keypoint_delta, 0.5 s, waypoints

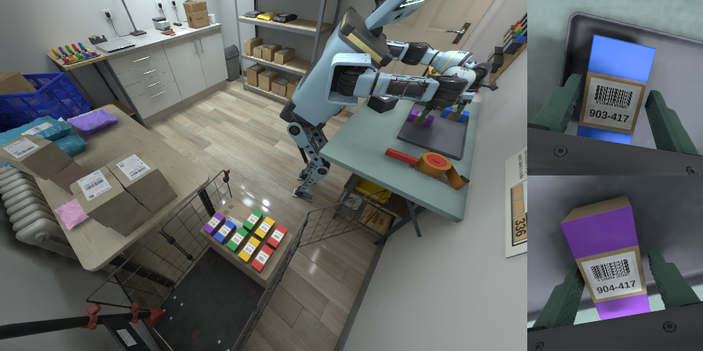R 878 605 917, -4 100 4, -65 0 -76, 64. L 1098 602 951, 17 98 -14, -63 0 -78, 64. Base. Camera 1490, -1 77 64, 100 2 0

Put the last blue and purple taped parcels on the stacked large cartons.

R500507500500499499499499500 L500507500499499501500499500 B500500500
